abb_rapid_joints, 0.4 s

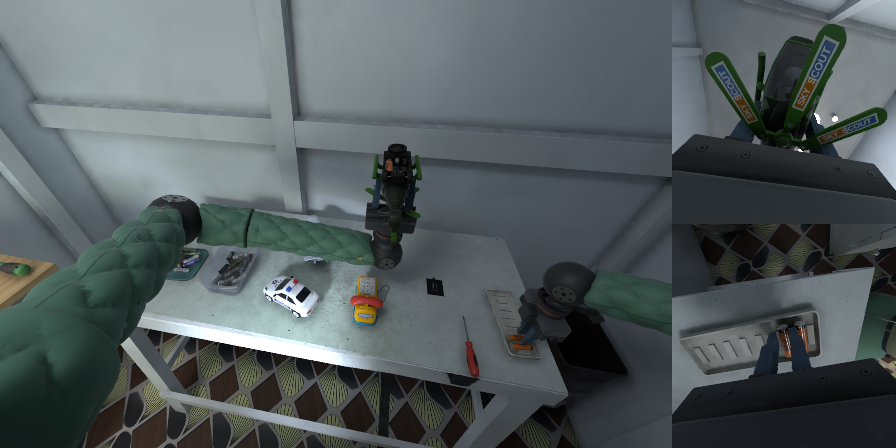R joints 81 73 -107 122 73 -69 -41, 576 -405 28, 0 0 -100, -100 -6 0, 16. L joints 72 26 -100 105 -111 -102 97, 651 -30 398, 0 0 100, -1 100 0, 57. Torso joints 669. Base. Head 9 39. Camera 147 9 689, 76 13 -64, 16 -99 0
T_ROB_R: MoveAbsJ [80.5,73.0,-107.2,122.1,72.6,-69.4,-41.0], vmax, fine, tool0;
T_ROB_R: g_MoveTo 16.3;
T_ROB_L: MoveAbsJ [72.5,26.2,-99.5,105.4,-110.7,-102.5,96.7], vmax, fine, tool0;
T_ROB_L: g_MoveTo 56.8;
Set_torso [669.2];
Set_base [0.0,0.0,0.0];
Set_head [9.4,39.0];

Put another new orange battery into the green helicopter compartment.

T_ROB_R: MoveAbsJ [80.0,72.8,-107.3,121.7,72.0,-69.1,-40.9], vmax, fine, tool0;
T_ROB_R: g_MoveTo 14.4;
T_ROB_L: MoveAbsJ [72.5,26.2,-99.5,105.4,-110.6,-102.4,96.8], vmax, fine, tool0;
T_ROB_L: g_MoveTo 47.2;
